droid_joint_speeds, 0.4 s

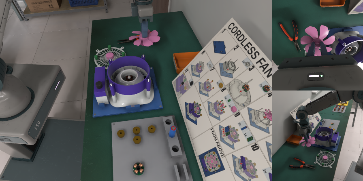R joints -23 32 10 82 -7 67 22, 554 281 133, 0 -2 -100, 22 -97 2, 18. Torso joints 365. Camera 605 -335 542, -10 61 -78, 99 10 -5

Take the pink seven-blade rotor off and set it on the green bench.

[-0.09, 0.28, -0.03, 0.04, -0.05, -0.31, 0.10, 1.00, 0.000]
